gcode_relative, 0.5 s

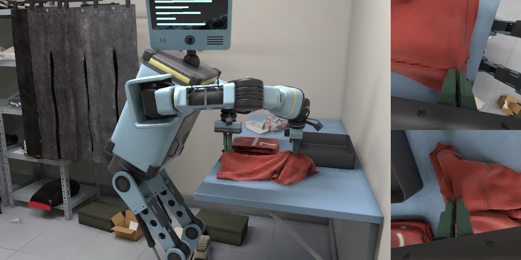R 543 30 912, 1 26 -97, 2 -97 -26, 4. L 262 32 899, 0 -8 -100, -100 0 0, 4. Base. Camera 567 -1427 1361, -29 93 -25, 96 29 0

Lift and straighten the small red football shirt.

T1 G91 G1 X-0.4 Y2.0 Z0.1 A-0.6 B-0.1 C0.0 S0.0
T2 G91 G1 X-0.3 Y1.7 Z0.2 A-0.3 B0.1 C0.0 S4.1
